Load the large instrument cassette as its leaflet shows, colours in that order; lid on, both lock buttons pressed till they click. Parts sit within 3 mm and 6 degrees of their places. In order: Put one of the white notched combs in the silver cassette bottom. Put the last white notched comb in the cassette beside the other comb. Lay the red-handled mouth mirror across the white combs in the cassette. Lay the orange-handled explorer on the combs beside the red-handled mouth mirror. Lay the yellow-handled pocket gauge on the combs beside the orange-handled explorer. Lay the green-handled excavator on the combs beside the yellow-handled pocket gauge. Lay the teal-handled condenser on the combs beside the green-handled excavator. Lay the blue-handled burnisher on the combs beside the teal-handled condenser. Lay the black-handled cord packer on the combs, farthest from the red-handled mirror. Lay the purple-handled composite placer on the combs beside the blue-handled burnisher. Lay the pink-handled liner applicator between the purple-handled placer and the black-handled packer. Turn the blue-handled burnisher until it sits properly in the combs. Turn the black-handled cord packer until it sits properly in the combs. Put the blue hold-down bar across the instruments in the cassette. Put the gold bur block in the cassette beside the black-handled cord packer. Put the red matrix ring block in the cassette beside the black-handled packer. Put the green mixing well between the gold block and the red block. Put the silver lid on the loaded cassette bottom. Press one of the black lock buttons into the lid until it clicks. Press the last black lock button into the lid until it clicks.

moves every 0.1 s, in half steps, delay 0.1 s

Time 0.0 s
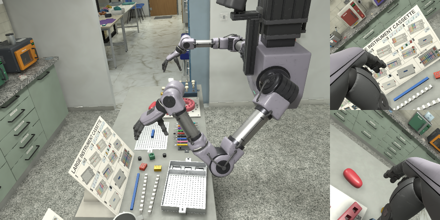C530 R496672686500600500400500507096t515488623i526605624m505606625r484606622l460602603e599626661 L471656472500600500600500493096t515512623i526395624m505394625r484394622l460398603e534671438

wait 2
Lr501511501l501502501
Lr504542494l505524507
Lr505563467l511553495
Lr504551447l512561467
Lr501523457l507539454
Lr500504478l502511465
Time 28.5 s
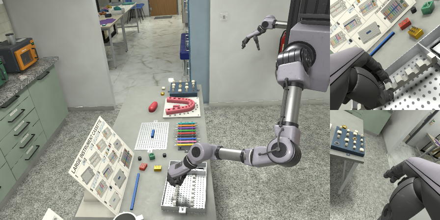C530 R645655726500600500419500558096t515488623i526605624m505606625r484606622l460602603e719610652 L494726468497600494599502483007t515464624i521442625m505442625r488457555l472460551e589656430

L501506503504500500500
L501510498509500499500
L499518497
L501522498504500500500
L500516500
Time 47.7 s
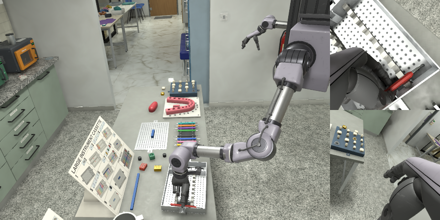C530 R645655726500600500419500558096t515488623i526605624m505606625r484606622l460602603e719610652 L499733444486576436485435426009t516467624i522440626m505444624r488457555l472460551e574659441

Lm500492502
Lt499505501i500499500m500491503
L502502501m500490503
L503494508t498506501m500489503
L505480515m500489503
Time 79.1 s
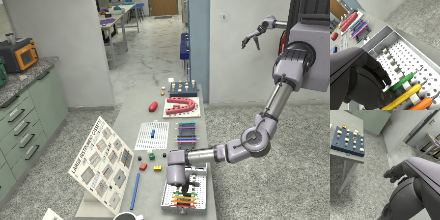C530 R645655726500600500419500558096t515488623i526605624m505606625r484606622l460602603e719610652 L502731460500600500480500402013t515467625i522439625m505439626r489459560l473461555e566648436

L500482500
L499462502r500500501l500500501
L502444511r500500503l500500503
L506446541500498500500r500501504l500501503
L513468584500496500500t500499500r500501504l500501503
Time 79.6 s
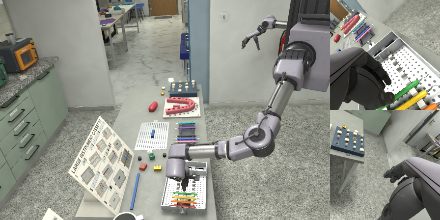C530 R645655726500600500419500558096t515488623i526605624m505606625r484606622l460602603e719609652 L502722461499600499481499402013t515468625i522439625m505439626r489459562l473462557e567642430

L519490619498494499500
L519498629
L516500631500494500500l500500501
L517500629499494502500
L519500629497494501500r500500501
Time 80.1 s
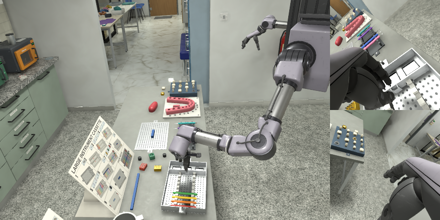C530 R645655726500600500419500558096t515488623i526605624m505606625r484606622l460602603e719610652 L506720492500600498485498401012t515467625i522439625m505439626r489460565l473463559e570651435

L518500627497494501500
L517500629498494499500
L519500629498494499500
L517500629497494501500
L517500622
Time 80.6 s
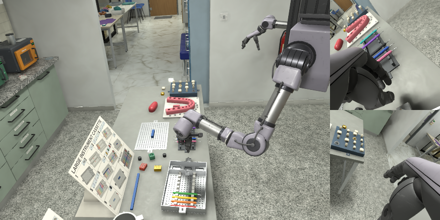C530 R645655726500600500419500558096t515488623i526605624m505606625r484606622l460602603e719610652 L511720525500600496491496401012t515467625i522439625m505439626r489460566l473463560e576671462

L515500606497496501500
L511498583
L508500552
L503500525
hold
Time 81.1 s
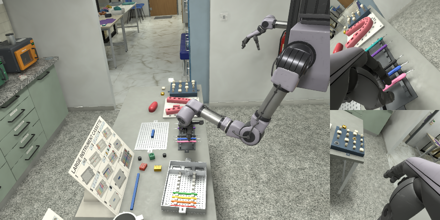C530 R645655727500600500419500558096t515488623i526605624m505606625r484606622l460602603e719610652 L514720547500600495493495400012t515467625i522439625m505439626r489460566l473463560e580677489

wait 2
L501500498500498500500
B501499500
B505492500
B511479500
B518464500
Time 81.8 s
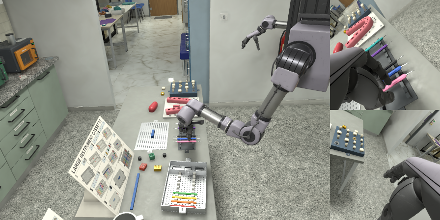C530 R645656727500600500419500558096t515488623i526605624m505606625r484606622l460602603e719609654 L514720547500600494494494400012t515467625i522439625m505439626r489460566l473463560e581677491

B523454500
B525452500
B523458500
B517468500
B509483500
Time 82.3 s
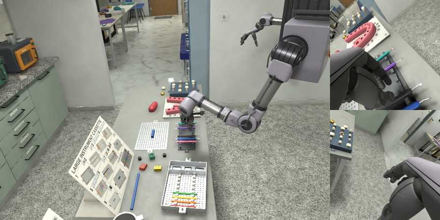C530 R648655751500600500419500558096t515488623i526605624m505606625r484606622l460602603e723610677 L517720572500600495494495400012t515467625i522439625m505439626r489460566l473463560e584677515

hold
hold
hold
hold
hold
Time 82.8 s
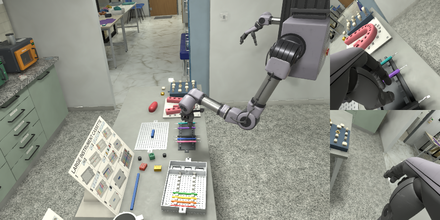C530 R649655756500600500419500558096t515488623i526605624m505606625r484606622l460602603e723610682 L518720576500600494494494400012t515467625i522439625m505439626r489460566l473463560e585677519

L497500520
L494500543
L490498571
L487500585
L484500597
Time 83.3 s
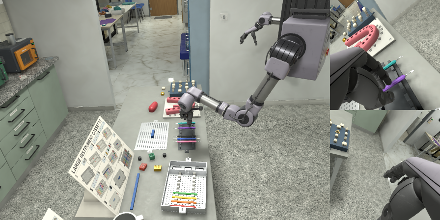C530 R649655756500600500419500558096t515488623i526605624m505606625r484606622l460602603e723609682 L517720584500600494494494400012t515467625i522439625m505439626r489460566l473463560e584676528

L486504593
L491516567
L496526537
L499522513
L499508504
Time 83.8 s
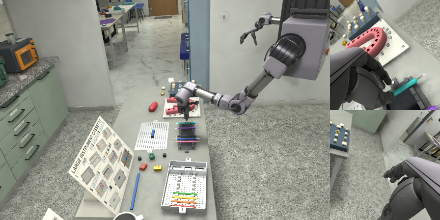C530 R649655756500600500419500558096t515488623i526605624m505606625r484606622l460602603e723610682 L514723603500600494494494400012t515467625i522439625m505439626r489460566l473463560e580670545

hold
hold
hold
hold
L500518500
L501534498
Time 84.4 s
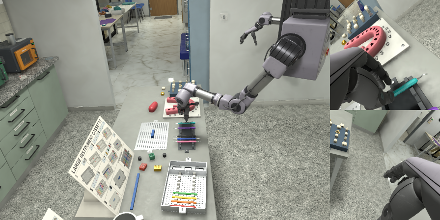C530 R649655756500600500419500558096t515488623i526605624m505606625r484606622l460602603e723609682 L514724604500600495494494400012t515467625i522439625m505439626r489460566l473463560e580670546

L501536498
L500526500502500501500
L500514500
hold
hold
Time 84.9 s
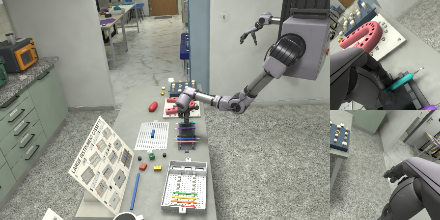C530 R649655756500600500419500558096t515488623i526605624m505606625r484606622l460602603e723609682 L514731604500600495494495400012t515467625i522439625m505439626r489460566l473463560e580670545

Lt500497500i500502500m500502500
Lt500494500i500505500m500506500
hold
Lt500499500i499506500m500506500
Lt500495498i500502499m500502498
Lt501490496i500503498m500504497r500499498l500500498
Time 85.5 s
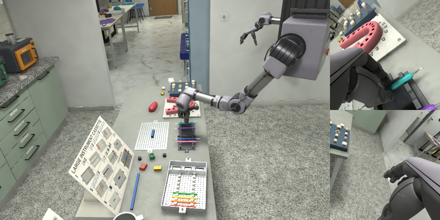C530 R649655756500600500419500558096t515488623i526605624m505606625r484606622l460602603e723609682 L514731604499600495494495400007t515466626i521444626m505444627r489460566l473463560e580670545

Lt501486495i500503498r500500497
Lt501488497l500500497
Lt501490497m500505498r500500497
Lr500500497l500500498
Li500505498r500500497l500500498
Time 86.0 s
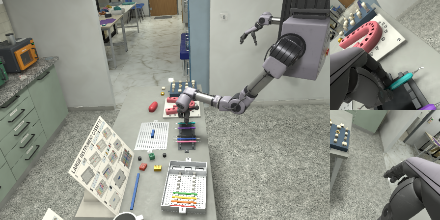C530 R649655756500600500419500558096t515488623i526605624m505606625r484606622l460602603e723610682 L514731604500600495494495400006t515463625i521443625m505443626r489460562l473463556e580670545

L500498500
L500486500r500499497l500500498
L501470498
L499450487r500499497l500499498
L497442469
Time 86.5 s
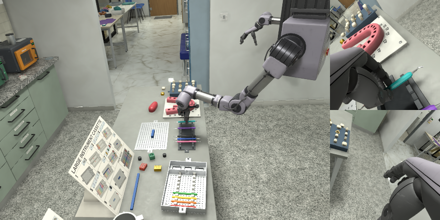C530 R649655756500600500419500558096t515488623i526605624m505606625r484606622l460602603e723609682 L514727603499600495494495400006t515463624i521443625m505443626r488459558l473463554e580670545

L493458429498502499500
L490484393r500499499l500499498
L489498372498502499500
L489500372
L489502372499504497500
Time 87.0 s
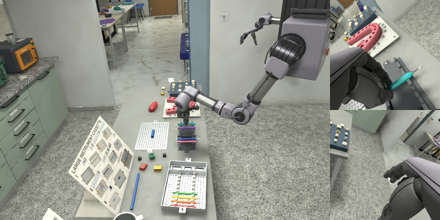C530 R649655756500600500419500558096t515488623i526605624m505606625r484606622l460602603e723609682 L512719580499600494493494400006t515463624i521443625m505443626r488458556l473461551e580674528

L489502372r500499499l500499500
L489500374500502500500
L490500374500502500500
L489500372
L489500374498502499500
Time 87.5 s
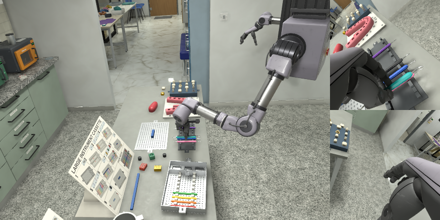C530 R649655756500600500419500558096t515488623i526605624m505606625r484606622l460602603e723609682 L509719547499600494490494401006t515463624i521443625m505443626r488457555l472460551e577670494

L487500371498504499500
L488500375
L489500372500502500500
L490500374
L490500376498502499500
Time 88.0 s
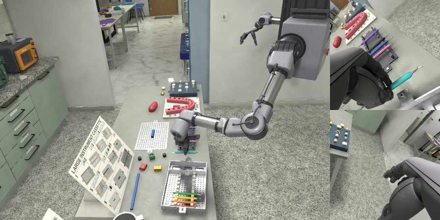C530 R649655756500600500419500558096t515488623i526605624m505606625r484606622l460602603e723609682 L506720513499600493488493401006t515463624i521442625m505443626r488457555l472460551e574652466

L489500374
L490500370498502499500
L489500372498502499500
L490502376498504499500
L490508387
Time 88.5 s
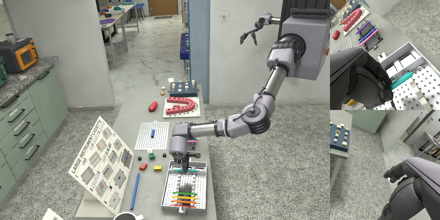C530 R649655756500600500419500558096t515488623i526605624m505606625r484606622l460602603e723609682 L504720480499600492486492401006t515463624i521442625m505443626r488457555l472460551e570636455

L493524422
L498538461
L501532487
hold
hold
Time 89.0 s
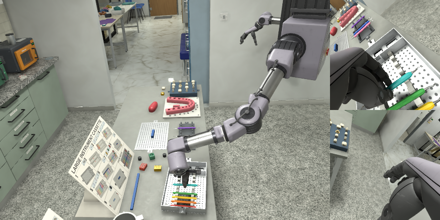C530 R649655756500600500419500558096t515488623i526605624m505606625r484606622l460602603e724610682 L502725465499600492485492401006t515463624i521442625m505443626r488457555l472460551e566640462

hold
L500516500500502500500
L500528500500504500500
L501532503500504500500t502491497m500506497
L500522500
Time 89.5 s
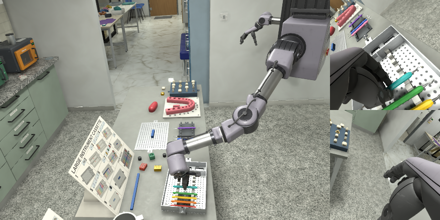C530 R649655756500600500419500558096t515488623i526605624m505606625r484606622l460602603e723610682 L502729466499600492484492402006t515463624i521442625m505443626r488457555l472460551e565643465

L500512500
hold
hold
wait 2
Lt501495499i500503499m500502499
Lt500501500i500501500m500501500
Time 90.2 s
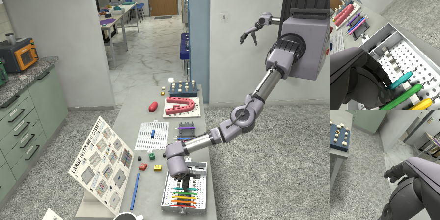C530 R649655756500600500419500558096t515488623i526605624m505606625r484606622l460602603e723610682 L502731466499600491483491402006t515464624i521443625m505443625r488457555l472460551e563645469

Li500499500m500499500
Li500499500
Lt500500499i500498500m500498500
Lt500501500
L499500502t500502500i500498500m500498500
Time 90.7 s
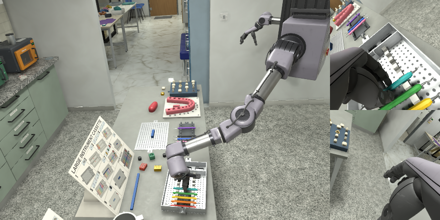C530 R649655756500600500419500558096t515488623i526605624m505606625r484606622l460602603e723610682 L502731466499600491483491402009t515465624i521441625m505442625r488457555l472460551e563644469

Li500499500r500501502l500501501
Lt500501500r500501505l500501504
Lr500501505l501502505
L500494500r500501505l500501505
L500482500r500501505l500501504
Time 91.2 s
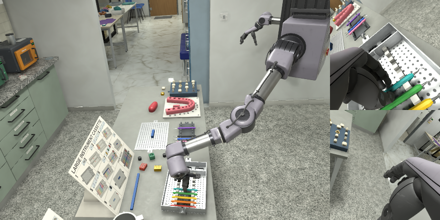C530 R649655756500600500419500558096t515488623i526605624m505606625r484606622l460602603e723609682 L502731466499600491483491402013t515467624i522440625m505440625r488458559l473461554e563645469

L498462499500498500500r500501504
L496442505500494500500r500501503l500500502
L493444523502476501500r500501502
L487466551504452501500l500500501
L484490571506436500500r500500501
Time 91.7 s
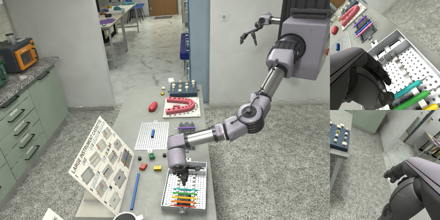C530 R648655756500600500419500558096t515488623i526605624m505606625r484606622l460602603e723609682 L501721467499600491491491401013t515467624i522440625m505440625r489460565l473462559e568636457

L481498578506428500500
L480500576506426502500
L481502572505430504500
L482502570505432504500
L484500571505434504500
